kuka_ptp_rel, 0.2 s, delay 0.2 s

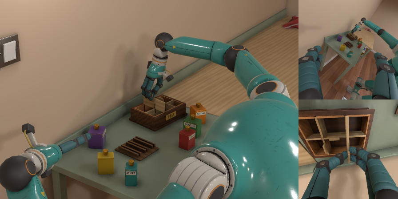R joints 98 76 -66 59 -85 78 105, 656 -460 103, 22 5 -98, 14 99 8, 0, tips 0 -7 144, 12 8 146, -12 8 146. L joints 34 58 41 117 -60 82 -97, 431 283 300, 37 -89 -27, -81 -45 38, 126, tips 0 75 145, 12 -74 147, -12 -74 147. Torso joints 376. Base. Camera -337 1046 918, 50 -76 -42, -83 -56 1

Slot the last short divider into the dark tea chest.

R: PTP_REL {A1 -0.17, A2 -0.05, A3 -0.01, A4 -0.03, A5 0.00, A6 -0.19, A7 -0.04}
R: GRIP(0.2)
